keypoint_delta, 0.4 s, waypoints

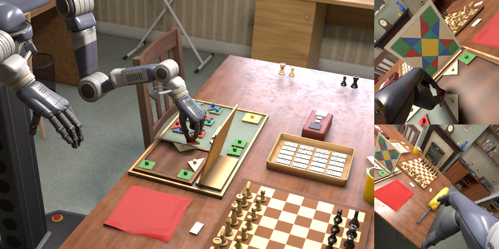R -294 662 1070, 0 100 0, 97 0 -25, 96, tips 15 -12 123, 21 106 124, 4 106 125, -13 107 122, -28 104 102. L 31 953 1537, 0 100 0, -83 0 56, 2, tips 15 -34 124, 16 -57 125, 7 -45 65, -10 -42 59, -21 -41 53. Base. Camera 1024, 1 51 86, 100 -2 0

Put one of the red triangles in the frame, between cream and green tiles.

R500500500 L490500417506500500492500498t501494498i501505498m500500500r500500500l501501500 B500500500
